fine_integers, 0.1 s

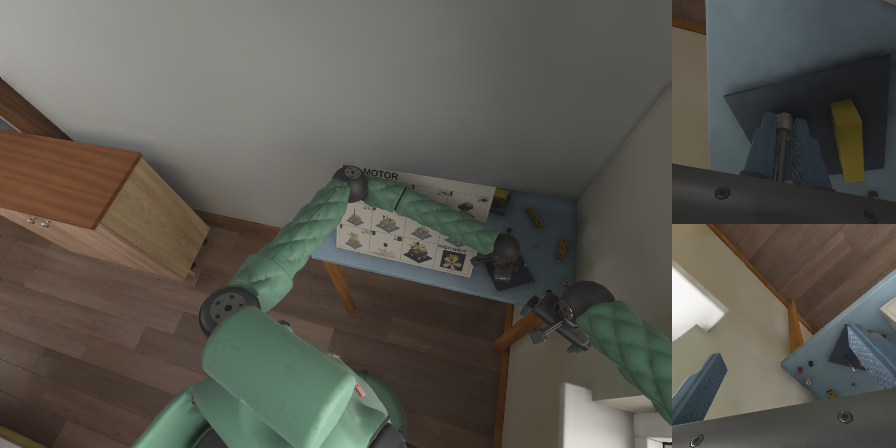R 546 -313 350, 0 0 -100, 11 99 0, 110. L 753 -167 28, 9 -19 -98, 91 43 0, 14. Base. Camera 164 -168 1296, 27 41 -87, 65 -75 -15
54639,-31270,34986,-1748,-31349,37,11000,75340,-16680,2820,15864,24996,-1722,1445,0,0,0

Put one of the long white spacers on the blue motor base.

54662,-31260,34983,-1747,-31339,40,11000,75341,-16675,2753,15863,24984,-1714,2945,1,2,4
